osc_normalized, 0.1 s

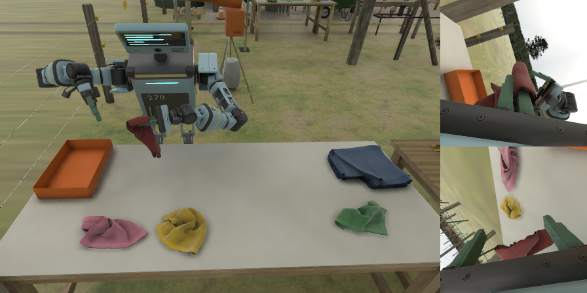R 522 -237 351, 61 38 -69, -68 -19 -71, 96. L 566 -52 333, 37 -93 3, -47 -16 87, 5. Base. Camera 1580 203 931, -81 6 -58, 7 100 1

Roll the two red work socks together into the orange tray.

[0.009, 0.002, -0.044, 0.059, 0.080, 0.035, -0.75, 0.000, 0.000, 0.000, 0.000, 0.000, 0.000, 0.96, 0.000, 0.000, 0.000]
